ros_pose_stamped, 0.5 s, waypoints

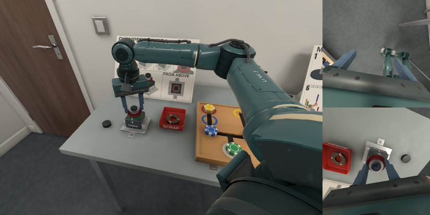R 495 -226 943, 0 0 -100, 32 95 0, 47. L 355 374 1072, 0 0 -100, 0 -100 0, 110. Base. Head -37 38. Camera 98 -52 1275, 62 -48 -62, -61 -79 0
right_pose: {position: {x: 0.4948, y: -0.2262, z: 0.9426}, orientation: {x: -0.165, y: -0.986, z: 0.001, w: 0.000}}
right_gripper: {position: 0.0469}
left_pose: {position: {x: 0.3554, y: 0.3740, z: 1.0725}, orientation: {x: 1.000, y: 0.001, z: 0.000, w: 0.000}}
left_gripper: {position: 0.1100}
base: {forward: 0.0000, left: 0.0000, turn_left: 0.000}
head: {pan: -0.654, tilt: 0.666}

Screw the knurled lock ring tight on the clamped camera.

right_pose: {position: {x: 0.4949, y: -0.2264, z: 0.9428}, orientation: {x: -0.136, y: -0.991, z: 0.001, w: 0.000}}
right_gripper: {position: 0.0269}
left_pose: {position: {x: 0.3556, y: 0.3740, z: 1.0725}, orientation: {x: 1.000, y: 0.001, z: 0.000, w: 0.000}}
base: {forward: 0.0001, left: 0.0000, turn_left: 0.000}
head: {pan: -0.651, tilt: 0.666}
